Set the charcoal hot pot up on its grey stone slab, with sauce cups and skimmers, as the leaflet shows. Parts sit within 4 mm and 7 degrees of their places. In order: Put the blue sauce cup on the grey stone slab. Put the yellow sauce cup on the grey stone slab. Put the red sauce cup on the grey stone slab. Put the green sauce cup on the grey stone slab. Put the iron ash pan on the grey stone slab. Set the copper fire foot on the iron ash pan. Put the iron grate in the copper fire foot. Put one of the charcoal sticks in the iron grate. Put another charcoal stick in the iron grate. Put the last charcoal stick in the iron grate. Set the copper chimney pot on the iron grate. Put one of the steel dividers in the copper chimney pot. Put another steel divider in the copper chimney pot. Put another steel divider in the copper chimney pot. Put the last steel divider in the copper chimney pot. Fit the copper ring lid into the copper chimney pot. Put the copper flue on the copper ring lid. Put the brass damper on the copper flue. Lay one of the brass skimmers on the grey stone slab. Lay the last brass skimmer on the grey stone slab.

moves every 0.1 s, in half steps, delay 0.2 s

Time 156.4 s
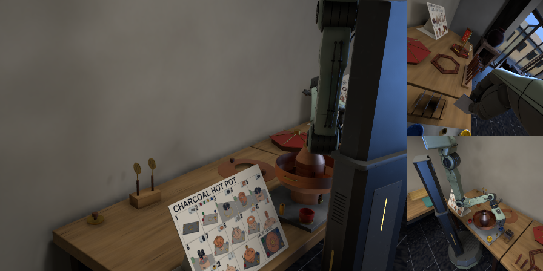C520 R640656697506600505578492562000t519548648i530564650m508564650r486551567e597630593

R487502439500450500500
R486502443502454501500
R487500444500456500500
R489500446500456500500
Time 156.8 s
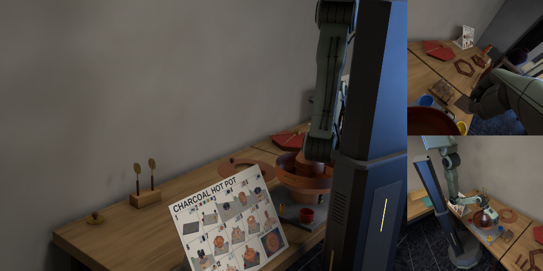C520 R637656685504600507553492585000t519548648i530564650m508564650r486551567e587627577

R489502448500456500500
R489504448499456502500
R489508451499460502500
R490516460499464502500
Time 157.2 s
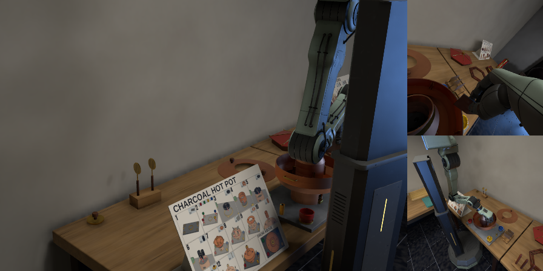C520 R634656673502600509522491597000t519548648i530564650m508564650r486551567e576625576

R494524474499470502500
R499532486499482502500
R501528496497492500500
R500514500
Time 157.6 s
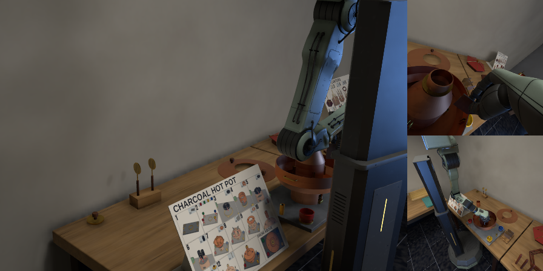C520 R632660666499600510497490599000t519548648i530564650m508564650r486551567e571624580

R500502500499500502500
hold
hold
R497502500
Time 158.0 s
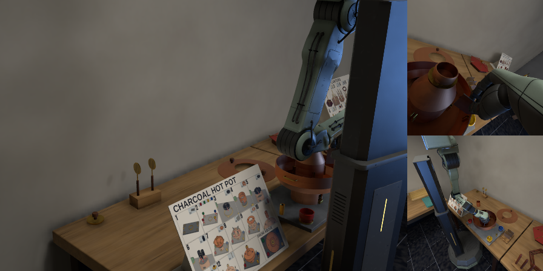C520 R632663665499600509495491600000t519548648i530564650m508564650r486551567e572625580

R496506499497498500500
R496508499
R497508500499498502500
R497510500
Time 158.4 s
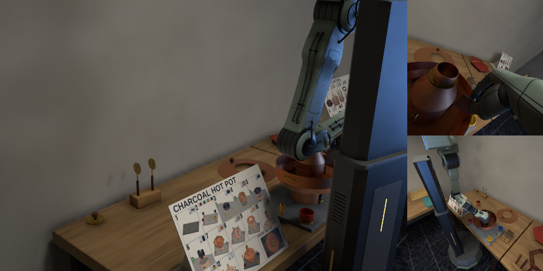C520 R632664665498600507495492600000t519548648i530564650m508564650r486551567e572625580

R498510499
R498510499
R498510499
R497510500
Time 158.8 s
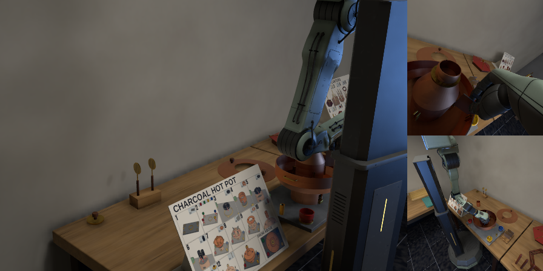C520 R631666665498600507494493600000t519548648i530564650m508564650r486551567e572625580

R499512502
R500512500
R498510499
R498510499
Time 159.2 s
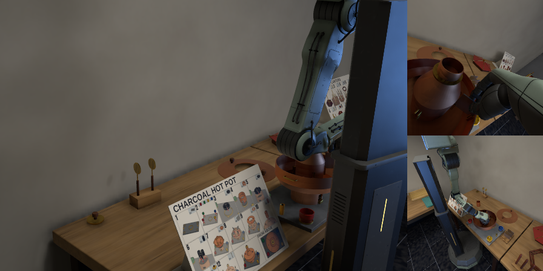C520 R631669665498600507494493600000t519548648i530564650m508564649r486551567e572624579

R500510500
R500510500
R500510500
R498510499
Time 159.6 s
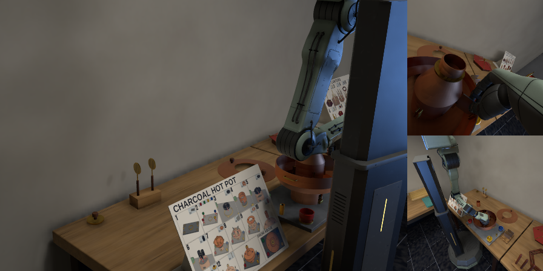C520 R631671665498600507494493600000t519548648i530564650m508564649r486551567e571624579

R498510499t502524490i498487495m499487493r500501500
R497512500
R497512500
R498510499
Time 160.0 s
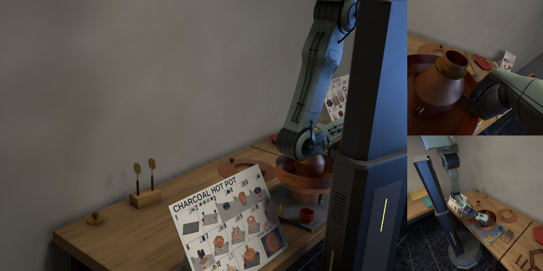C520 R631674665498600507494493600000t519548648i531564650m508564649r486552567e571624579

R498510499
R498512499
R498512499
R498512499
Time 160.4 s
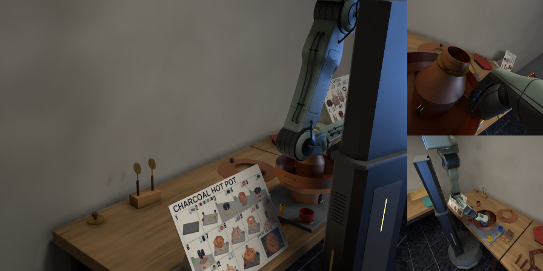C520 R631676665498600507494493600000t519548648i531564650m509564649r486552567e571624579

R498510499
R498510499
R498512499
R497512500
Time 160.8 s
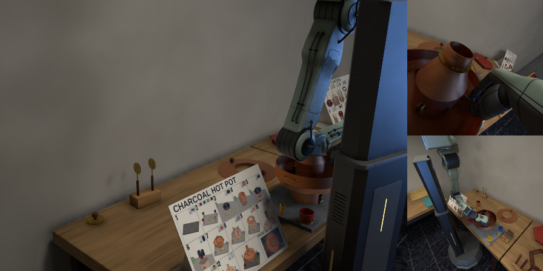C520 R631679665498600507494493600000t519548648i531564650m509564649r486552567e571624579

R497510500
R498508499
R498506499
hold
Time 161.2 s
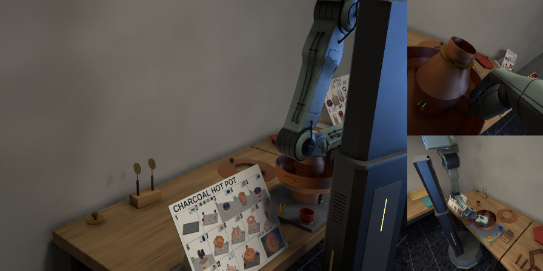C520 R631681665498600507494493600000t519548648i531564650m509564649r486552567e571624579

hold
Rt502515495i498492497m499492496
R498500499t500503499i500499499m500499499
Rt500499500i500501500m500501500
hold
Rt500499500i500501500
Rm500501500
R500500500t500496500i500504500m500504500
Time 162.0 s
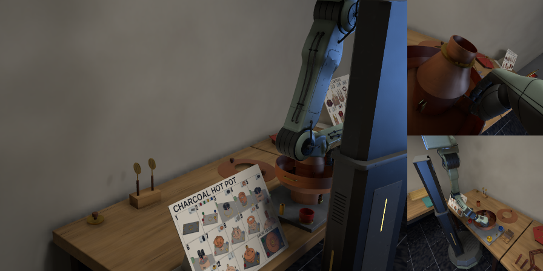C520 R631681665498600507494493600002t519545649i531567650m509566650r486552567e571624579

R500496500t500492499i500510500m500509499r500498505
R500474503501498498500t500492500m500509500r500498506
R499450507500496497500i500506500r500499506
R499438528501488496500i500501500m499502501r500499507
R496438557501478496500r500499506
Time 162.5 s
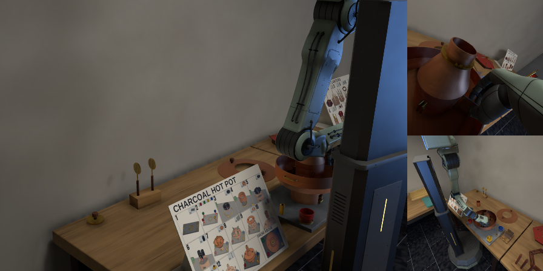C520 R631676666499600507492493599018t519538648i531576650m509575649r487550573e571624579

R494460590501472493500r500498505
R493486610502472491500
R491502618502470494500
R491508621505470494500r500500501
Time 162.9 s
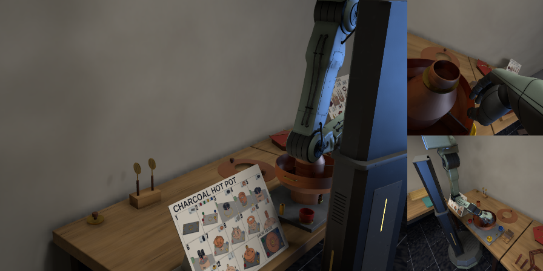C520 R630667680502600508476493597019t519537649i531575650m508575650r487549579e587628586

R490510623505470494500
R490510620505470494500
R491514618508470494500
R492524614508470494500
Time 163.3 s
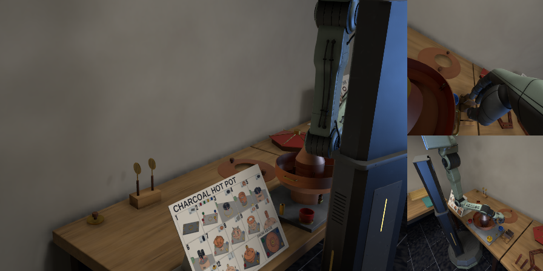C520 R628669707506599510455494589019t519537649i531575650m508575650r487548580e602630606

R494544597508472494500
R495562577507474495500
R498572548507478495500
R499572526508480497500
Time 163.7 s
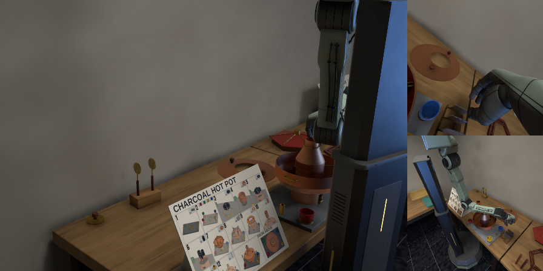C520 R627676730508599515436494576019t519537649i531575650m508575650r487548580e610626625

R499564510507484498500
R500550503504490498500
R500528500501494498500
R501510498501498498500
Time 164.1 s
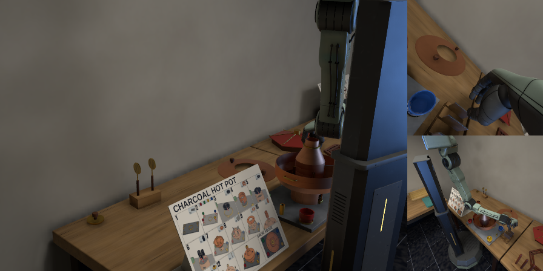C520 R626691735508598520426493567019t519537649i531575650m508575650r487548580e612624631

hold
hold
R500516500t500501500i500498500m500498500
R500534500t500505500i500495500m500495500
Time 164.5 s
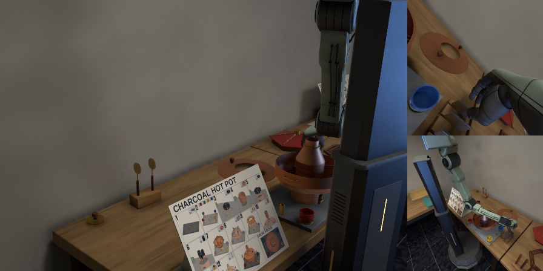C520 R627693735508598520425493565019t519537649i531575650m508575650r487548580e613624631

R500540503i500494500m500495500
R500536500t500505500i500494500m500494500
R500526500t500504500i500494500m500494500
R500514500502500501500t500504500i500494500m500494500
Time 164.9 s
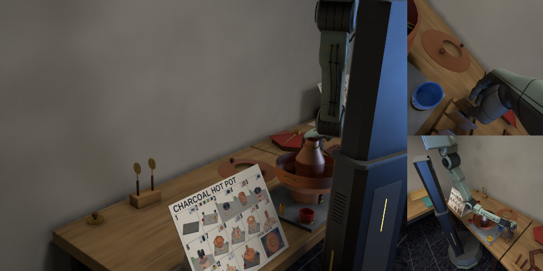C520 R627700736508598520425493565010t519541649i531570650m508571650r487548580e613623633

R500506500t500504500i500494500m500494500
Rt500505500
Rt501504499i499497499m500498499
Rt502514495i498493497m500494496r500500497
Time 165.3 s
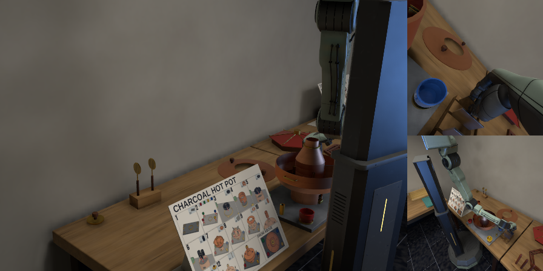C520 R627703736507598521425492565001t519545649i531564651m508564651r487548580e614623633

Rt503523490i497488494m499490493r500500496
Rt503526489i497487494m499488493
Ri496486495m499488494r500500496
Ri496486495
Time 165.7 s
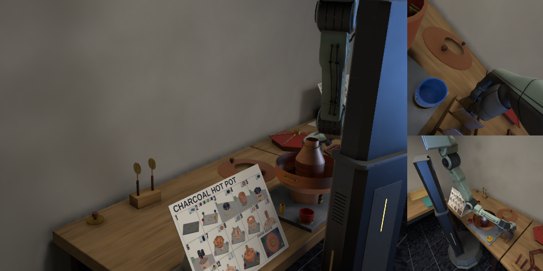C520 R627703736508598521425492565000t520547648i531563650m508563649r487548577e614623633

R500494500r500500497
R500472500r500501497
R500446500
R500418500r500501497
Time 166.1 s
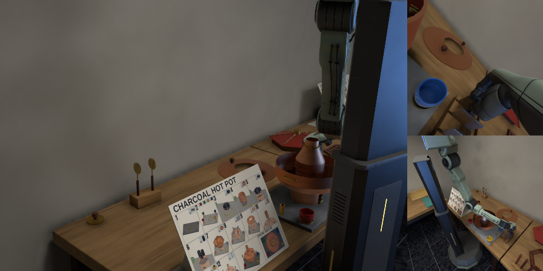C520 R627702736507598521425492565000t520547648i531563650m509563649r487548573e613623632

R500400500
R500392500r500501497
R500390500
R500400500
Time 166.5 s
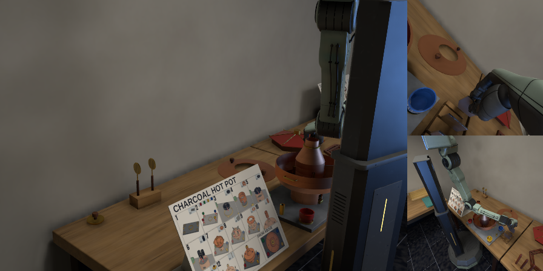C520 R627683736508597521425492565000t520547648i531562650m509563650r487550570e612625629

R500416500r500502499
R500434503
R500450503
R500474500
